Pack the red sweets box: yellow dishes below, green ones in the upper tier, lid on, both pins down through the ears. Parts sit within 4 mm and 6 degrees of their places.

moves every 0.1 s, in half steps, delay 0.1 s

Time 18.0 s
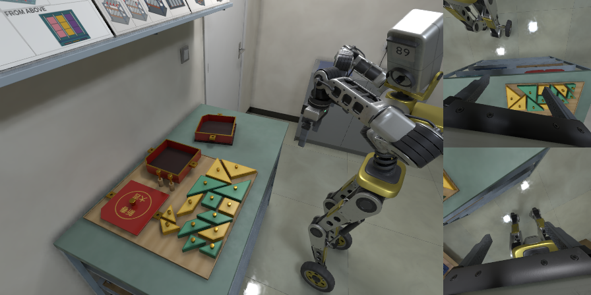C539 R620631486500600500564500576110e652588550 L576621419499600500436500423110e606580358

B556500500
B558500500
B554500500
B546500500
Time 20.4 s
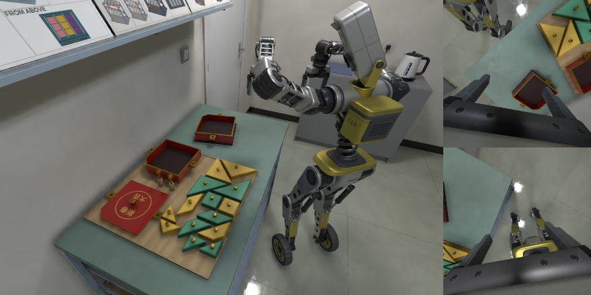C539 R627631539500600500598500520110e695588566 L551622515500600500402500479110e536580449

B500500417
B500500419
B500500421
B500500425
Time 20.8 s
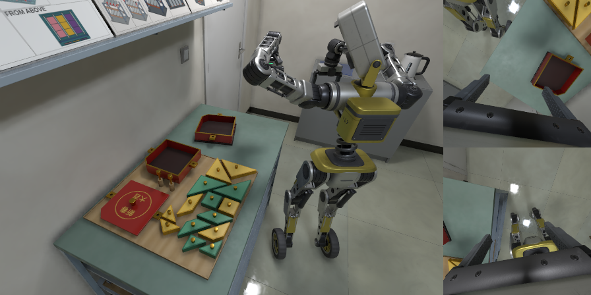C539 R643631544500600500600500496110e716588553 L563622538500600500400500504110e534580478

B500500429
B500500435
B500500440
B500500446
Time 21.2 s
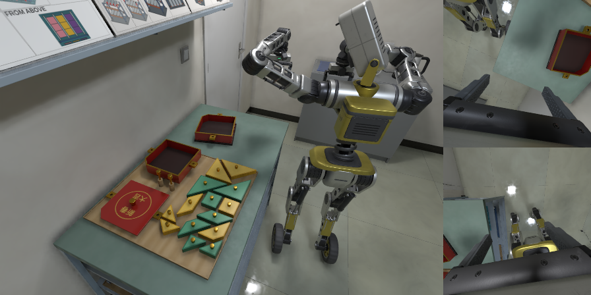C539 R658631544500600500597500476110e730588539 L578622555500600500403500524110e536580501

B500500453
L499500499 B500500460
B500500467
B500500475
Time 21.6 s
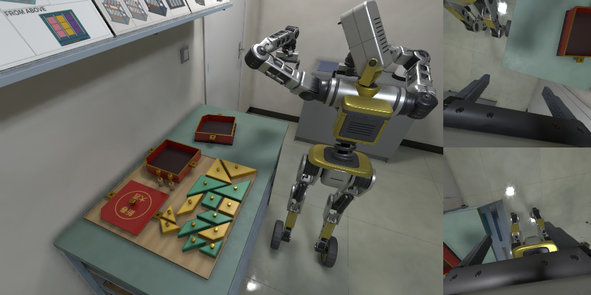C539 R667631543500600500593500463110e737588529 L590622565500600500407500537110e541580515

B500500484
R497500500 L499500499 B500500492
hold
hold
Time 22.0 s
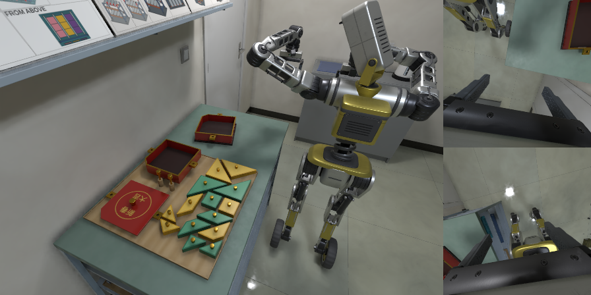C539 R670631543500600500591500459110e739588526 L594622567500600500409500541110e542580518

hold
hold
B499500500
B492500500
B480500500
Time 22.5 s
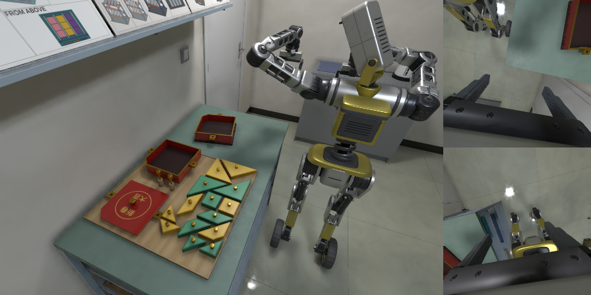C539 R669631542500600500591500459110e738588525 L593622566500600500409500541110e541580517

B465500500
B453500500
B445500500
B440500499
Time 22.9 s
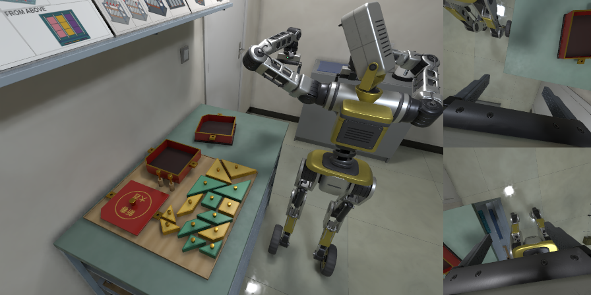C539 R661631525500600500591500459110e731588509 L585622549500600500409500541110e534580501

B437500499
B438500500
B444500500
B452500500
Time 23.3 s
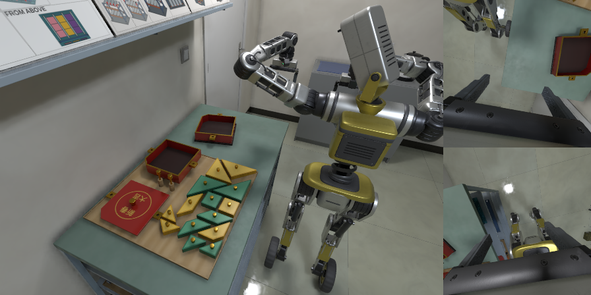C539 R651631501500600500591500459110e720588485 L575621525500600500409500541110e523580477

B462500500
B474500500
B488500500
B498500507
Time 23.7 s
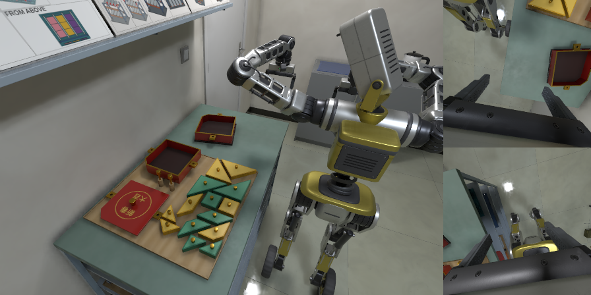C539 R646631489500600500591500459110e715588474 L570621514500600501409500541110e518580466

B502500521
B501500539
L496500496 B500500553
R496500499 B499500563
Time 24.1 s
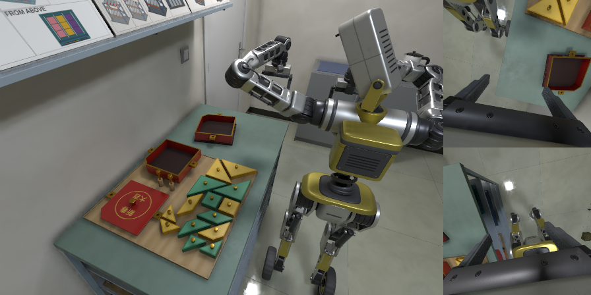C539 R639631492500600500595500468110e710588483 L561622508500600500405500531110e514580455

B499500567
B499500566
B500500559
B500500548
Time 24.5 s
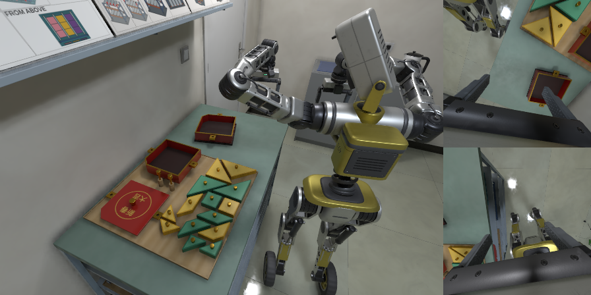C539 R625631492500600500599500487110e696588497 L546622493500600500401500513110e510580432

B500500532
R503500501 B500500514
L501500502
hold
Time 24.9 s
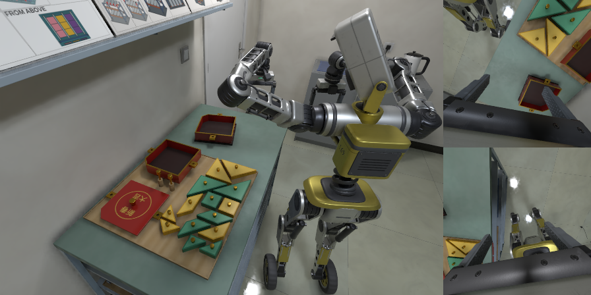C539 R621631492500600500600500493110e692588501 L542622488500600500400500507110e510580425

L501500502
hold
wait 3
L499500503
L498500505503498501500
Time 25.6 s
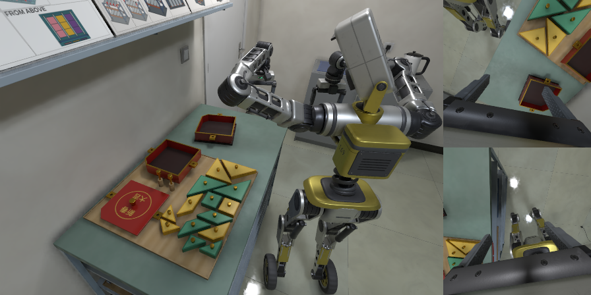C539 R622631492500600500600500493110e692588501 L542622489500600500400500507110e510580425

L496502509506494499500
L495502512508492498500
L494502514511490499500
L493502520512488498500
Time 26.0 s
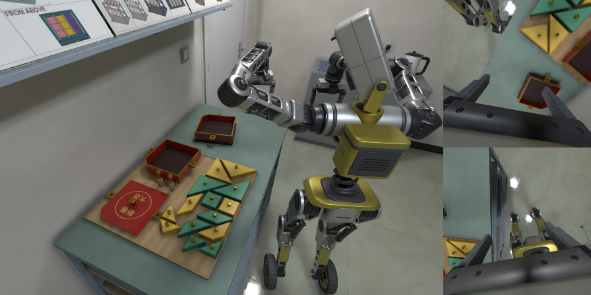C539 R622631492500600500600500493110e692588501 L541622491500600506400500502110e510581424

L488502524514486497500
L486502528517484498500
L485502531520482499500
L483500532521480498500
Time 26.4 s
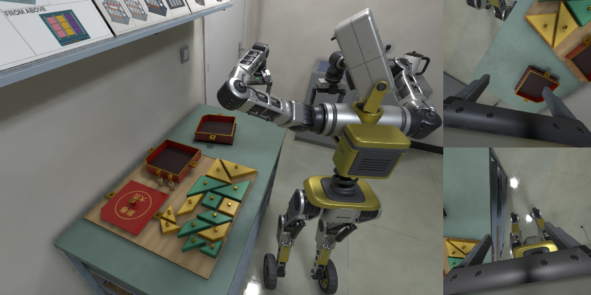C539 R622631492500600500600500493110e692588501 L538623497501598518401503490110e509583422

L479498536522480495500
L476496540526478493500
L473494542528476494500
L471492543531476495500
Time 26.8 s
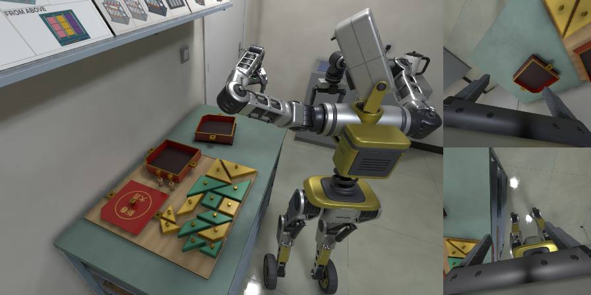C539 R622631492500600500600500493110e692588501 L533622505501593536404510475110e509585419

L467488545532476492500e498520483
L465486544534476491500e496524484
L463484545536474490500e497524481
L463480545537474489500e499522480
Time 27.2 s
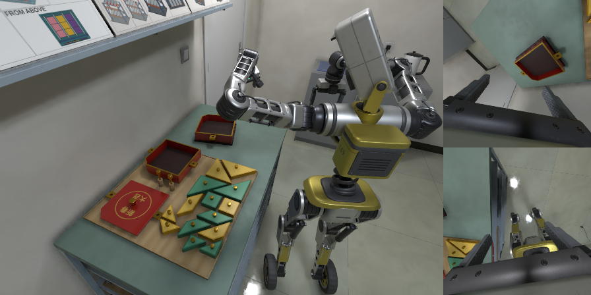C539 R621631492500600500600500493110e692588501 L526619515498582557411524462110e509590415

L460476544538476486500e497528481
L458474541540478485500e498530479
L459472538543480484500e499534480
L460468535544482485500e499534480
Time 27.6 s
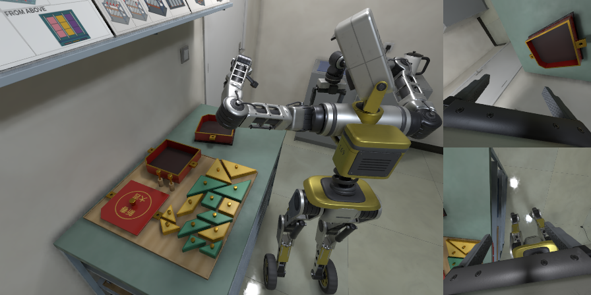C539 R622631492500600500600500493110e692588501 L517614524495562578421546458110e508596412

L462466531545484483500e500534482
L467464527546486480500e500536484
L472464524546490480500e499540489
L478462519546494480500e499542489
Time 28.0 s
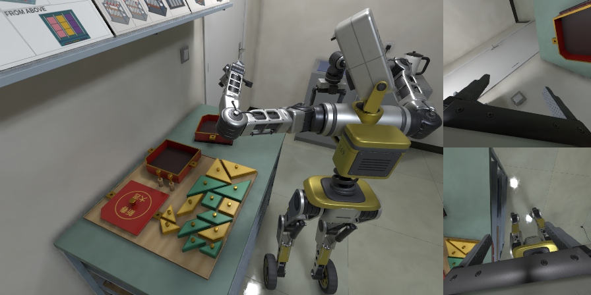C539 R622631492500600500600500493110e692588501 L510606530493534594433568470110e508604408

L487462514548500479500e500544491
L497464511549506481500
L512462510547514486500
L532462508546520496500
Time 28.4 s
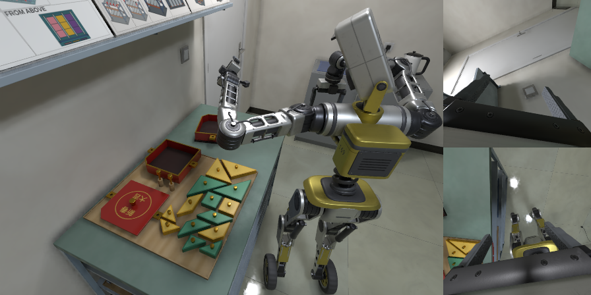C539 R622631492500600500600500493110e692588501 L509598533500500600443582500110e508613407

L554460507544526510500
L581458507544532527500e490514524
L602458504546534543500e486502533
L622460498551534557500e482494543
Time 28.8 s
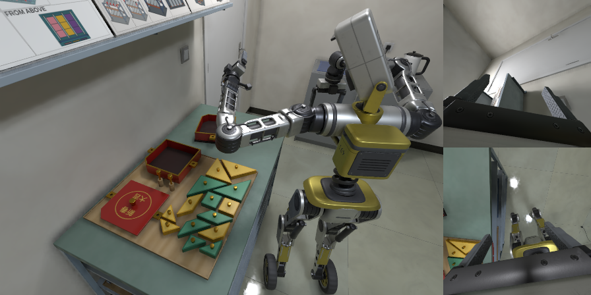C539 R622631492500600500600500493110e692588501 L525590534525470592435565539110e505617412

L630462489557530565500e482484551
L628472481561526563500e481480558
L619478473564522556500e488482558
L609486467566518546500e490486558
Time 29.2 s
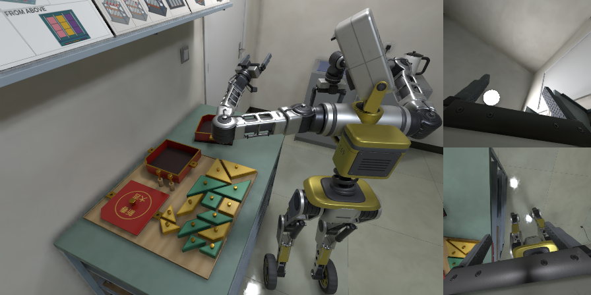C539 R622631492500600500600500493110e692588501 L552583530559454567428508569110e502614424

L598490459568516538500e493488558
L588492453572514529500e494490557
L578496447575510521500e496496561
L569498443575508512500e501504561
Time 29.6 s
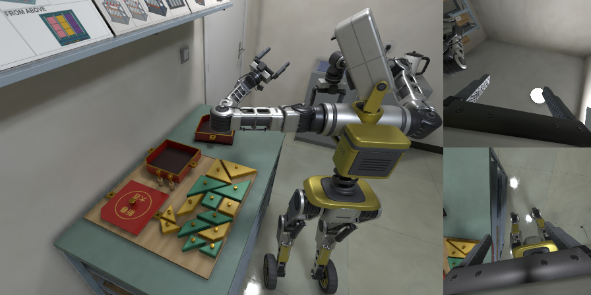C539 R622631492500600500600500493110e692588501 L571581521575443532439455565110e501612437

L557498438575506501500e502510563
L544500433577504491500
L529500432576502480500
L518500432572500468500
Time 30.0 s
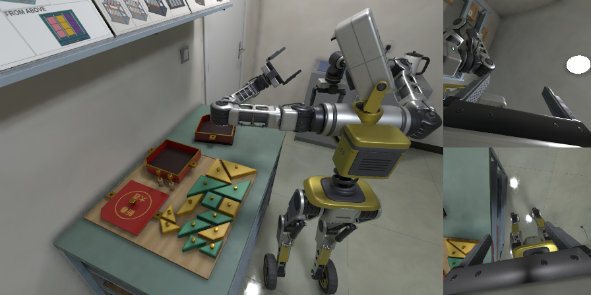C539 R622631492500600500600500493110e692588501 L581581507572431494437430534110e501614450

Re500500500 L504498432568498457500e512530561
L489496433564494445500e519544560
L473492437558492430500
L457480441551494414500
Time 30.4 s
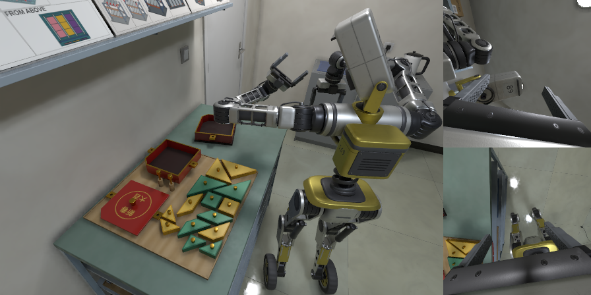C539 R622631492500600500600500493110e692588501 L579580492543419461412453501110e505622463

L441466454538502402500e547560584
L431456469525512403500e556562583
L423450480515522413500e565554579
L418446487510534422500e570546576
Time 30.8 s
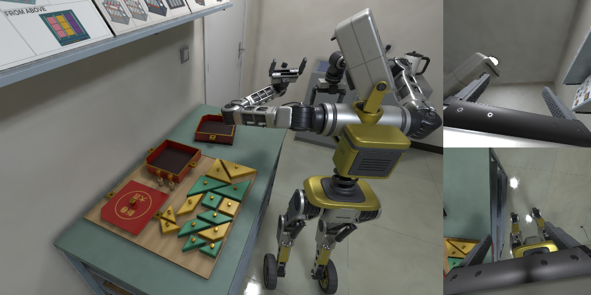C539 R622631492500600500600500493110e692588501 L565571485481420443402520505110e516635480

L413452494508542430500e574536571
L409464503508548434500e580526568
L406480512507550437500e586520563
L407496520509554441500e589518557
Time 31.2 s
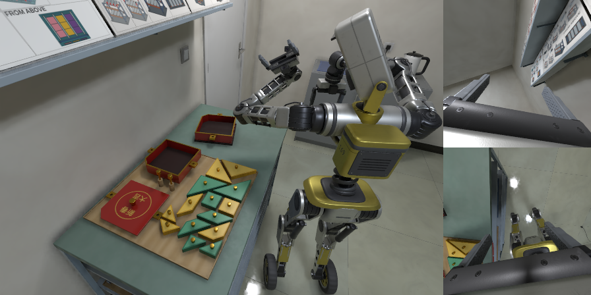C539 R622631492500600500600500493110e692588501 L546564485428447454431563535110e533641495

L412512531510556442500e591512551
L421526542509556445500e594508545
L432540555509556445500e598504538
L444550561510556447500e597500532
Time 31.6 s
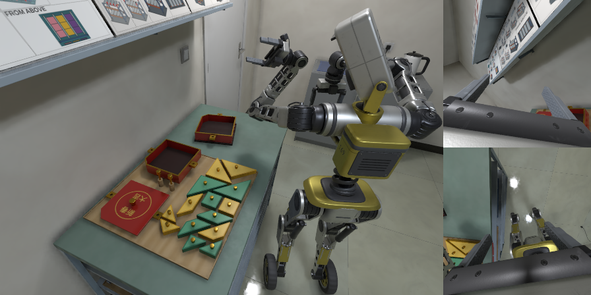C539 R622631492500600500600500493110e692588501 L528570494402487488482579558110e553643504

L460558569512556450500e599496524
L473566573513554452500e600494517
L486570576515552451500e597488512
L492568570518546449500e589476509
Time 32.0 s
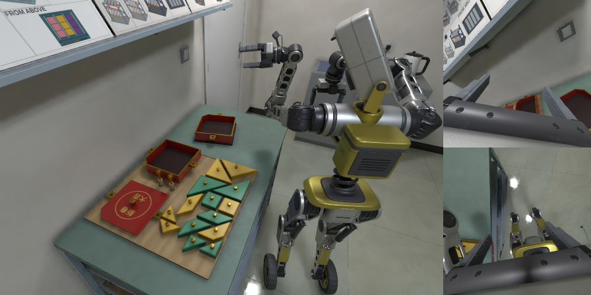C539 R622631492500600500600500493110e692588501 L522584509407523527536571561110e574642508

L491562555522534452500e578470506
L479554534523516454500e556464507
L461546512524496455500e534460509
L440542489523480458500e513456511
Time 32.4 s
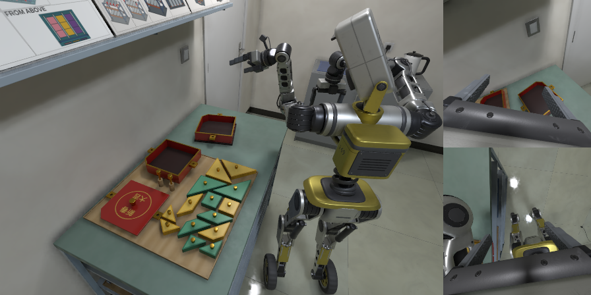C539 R622631492500600500600500493110e692588501 L517596518424547545564542564110e587635510

L426540467521466459500e491450514
L415538448519454460500e476446515
L412540434515446460500e465444514
L416546424511444462500e463440511
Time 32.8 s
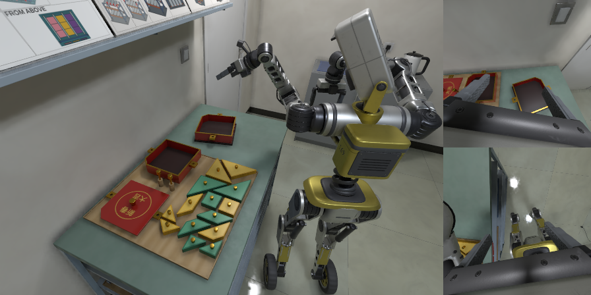C539 R622631492500600500600500493110e692588501 L500606508430564531551514585110e583623513

L426550422511446465500e458440507
Re500500500 L436554423509448466500e456444503
L446556429507450467500e457446500
L456558435505456468500e458448498
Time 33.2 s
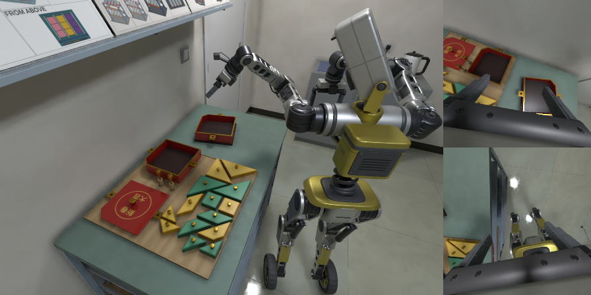C539 R622631492500600500600500493110e692588501 L487618493442580512518499598110e574611514

L467560443504460469500e460448494
L476560451505466470500e461452491
L484560461503470471500e463458490
L488558470502474474500e467460488
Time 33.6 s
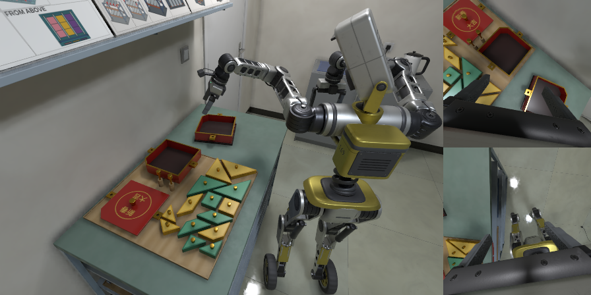C539 R622631492500600500600500493110e692588501 L481631483460592502492494599110e566601512

L492556477501478477500e470460487
L498552483501482477500e473466487
L502548490502484478500e472468486
L502546495501486481500e475472486
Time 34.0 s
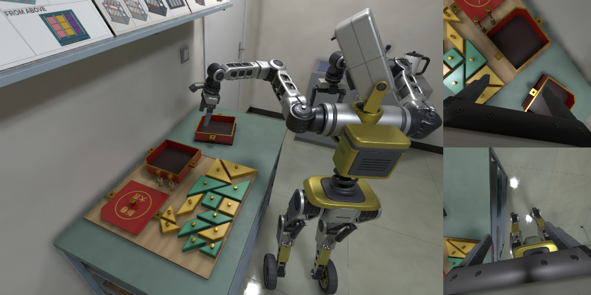C539 R622631492500600500600500493110e692588501 L481642479477597498477496597110e560593509

L504542498500490484500e476474485
L505538502500492484500e479476486
L506534506501492486500e481476485
L506530508502494487500e482480487
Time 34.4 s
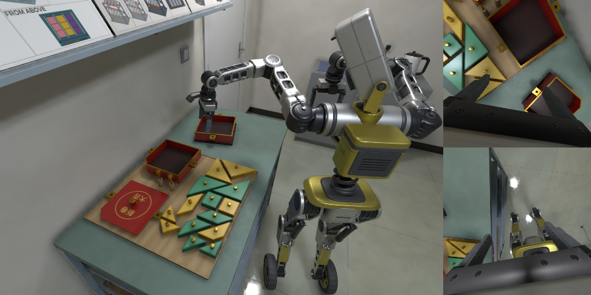C539 R622631492500600500600500493110e692588501 L481651480489599498470499595110e555588506

L506526508503496489500e484484488
L506524508502496490500e485486490
L505520509501498493500e487486489
L505516509501498493500e491488491
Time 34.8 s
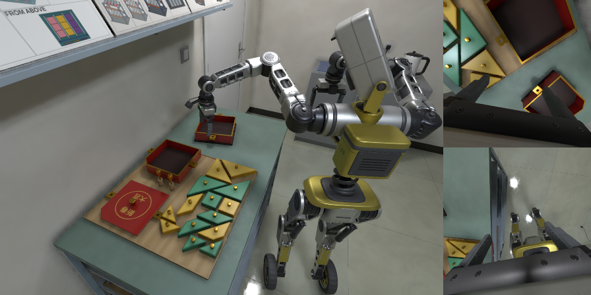C539 R622631492500600500600500493110e692588501 L483656482496600499467500594110e552585504

L505514509502498495500e492492493
L503510505503498496500e493492495
L503508505501500497500e494492494
L502504504501500497500e495496496
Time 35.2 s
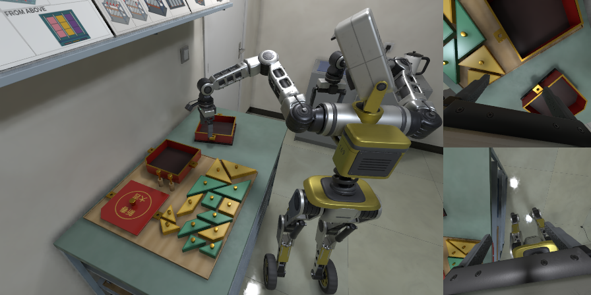C539 R622631492500600500600500493110e692588501 L484659483499600500466500594110e550583502

L501502502
hold
hold
L513502491500496500487
L528506480500490500460
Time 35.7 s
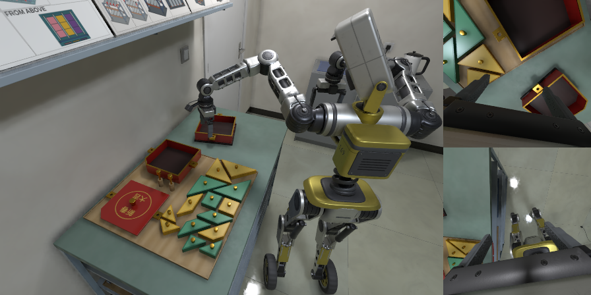C539 R622631492500600500600500493110e692588501 L484659483500600500466500594109e551583502

L550510466500484500472
L568518452500480500471
L575528446500476500500
L578536447500476500487
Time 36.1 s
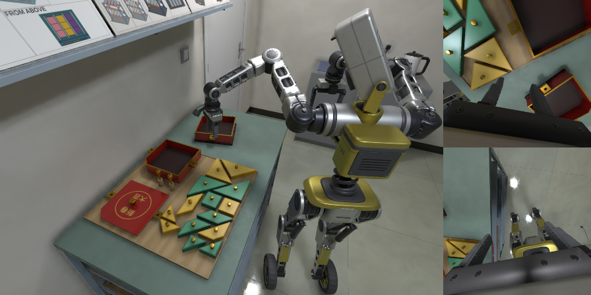C539 R622631492500600500600500493110e692588501 L495662475500600500454500589041e557581504

L576542448499476498500
L573548450499478498500
L566554453500480500500
L557556458498482501500
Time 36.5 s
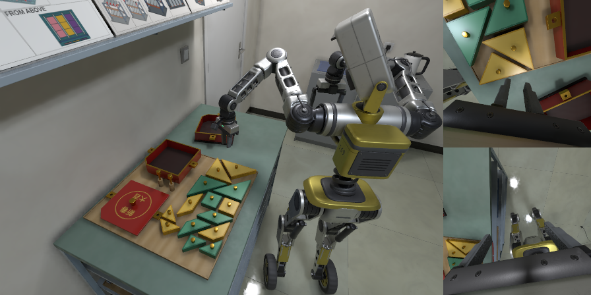C539 R622631492500600500600500493110e692588501 L511672464500600501440500580028e560582505

L542544468497486499500
L526528481499492498500
L512512493500496500500
hold
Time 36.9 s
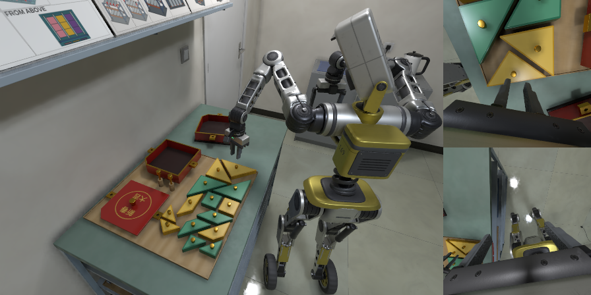C539 R622631492500600500600500493110e692588501 L519680458500600500433500574028e557585505

L500500500
hold
L500502500
L503514501
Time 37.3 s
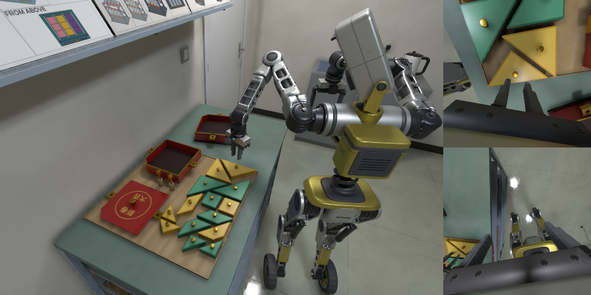C539 R622631492500600500600500493110e692588501 L520680458500600500432500574028e557585505

L505530502e484510500
L508544502
L508550502
L504550500
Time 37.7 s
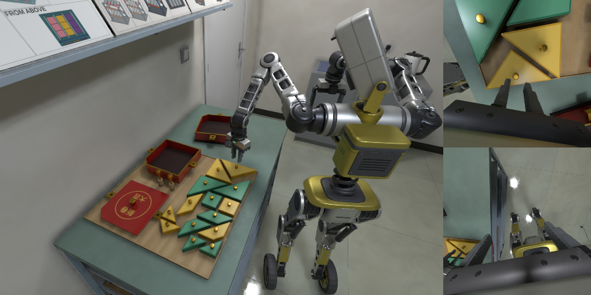C539 R622631492500600500600500493110e692588501 L521687459500600500432500574028e553589506

L500544500
L500532500
L500522500
L500512500
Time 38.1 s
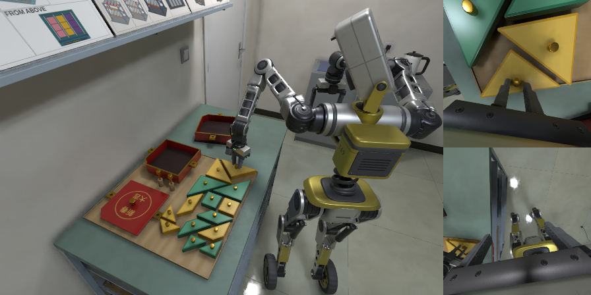C539 R622631492500600500600500493110e692588501 L521695458500600500432500574028e550595506

hold
L500500500
L500500500500500500472
hold
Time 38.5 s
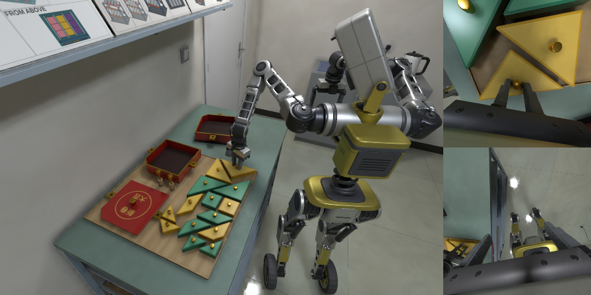C539 R622631492500600500600500493110e692588501 L521697459500600500432500574028e550595507

hold
hold
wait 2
L500482500
L500462500
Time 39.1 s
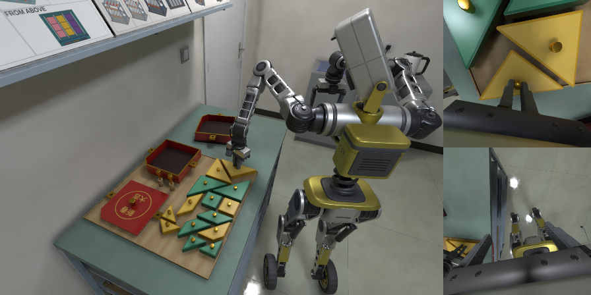C539 R622631492500600500600500493110e692588501 L521696459500600500432500574015e550594506

L501446502500502500500
L499440512502506499500
L497444536500516500500
L494454565500528500500
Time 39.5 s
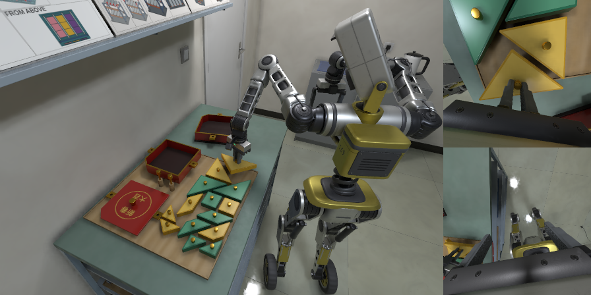C539 R622631492500600500600500493110e692588501 L521685460500600500435500576015e559586506

L492468591500540500500
L490480605500548500500e569486502
L489490610500550500500
L488496613500550500500
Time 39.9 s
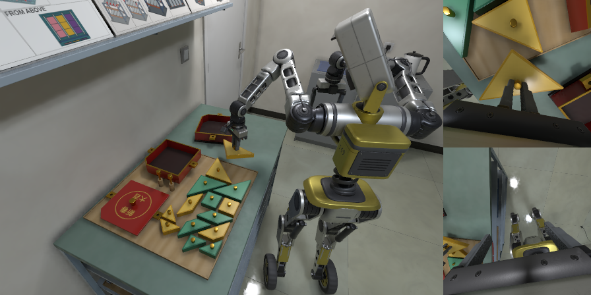C539 R622631492500600500600500493110e692588501 L519679480500600500461500592015e574583507

L488498613502552499500
L490500612502552499500
L490500612501550502500
L490500612501550502500
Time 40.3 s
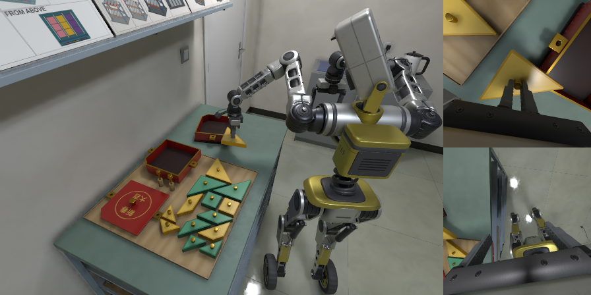C539 R622631492500600500600500493110e692588501 L517679504500600499498501600015e579587508

L490498612502550499500
L489498610502550499500
L489498603503546501500
L491500593501542502500
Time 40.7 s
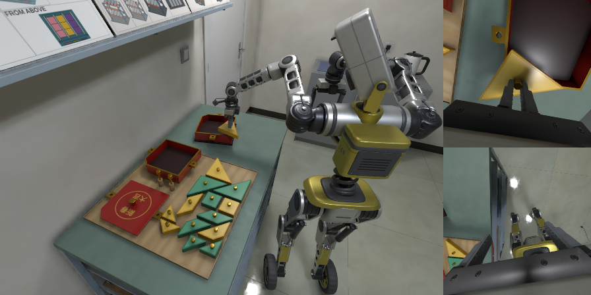C539 R621631492500600500600500493110e692588501 L514678528500600499535500594015e576592510

L493500567500530500500
L495500541502518499500
L496498518502508499500
hold
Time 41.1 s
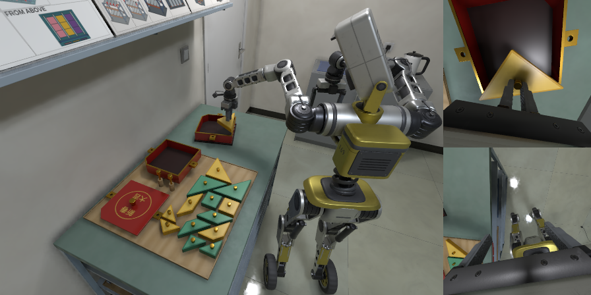C539 R622631492500600500600500493110e692588501 L513679540500600500552500585015e573596511

L500498500
hold
L500500500501500502500
L498506496503500501500
